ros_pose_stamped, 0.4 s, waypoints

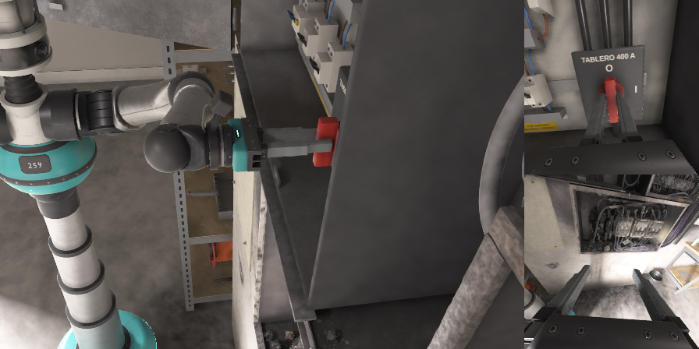R 400 -179 1422, 26 86 -43, 96 -25 7, 80. L 450 541 1659, 0 100 -1, 100 0 0, 18. Camera 1037 332 2139, -73 15 -67, 16 99 5
right_pose: {position: {x: 0.4002, y: -0.1791, z: 1.4224}, orientation: {x: -0.658, y: -0.532, z: -0.440, w: 0.300}}
right_gripper: {position: 0.0800}
left_pose: {position: {x: 0.4499, y: 0.5411, z: 1.6586}, orientation: {x: -0.503, y: -0.504, z: -0.498, w: 0.496}}
left_gripper: {position: 0.0177}

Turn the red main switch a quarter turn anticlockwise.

right_pose: {position: {x: 0.3992, y: -0.1799, z: 1.4224}, orientation: {x: -0.658, y: -0.532, z: -0.440, w: 0.300}}
left_pose: {position: {x: 0.4490, y: 0.5407, z: 1.6596}, orientation: {x: -0.503, y: -0.504, z: -0.498, w: 0.496}}
left_gripper: {position: 0.0338}
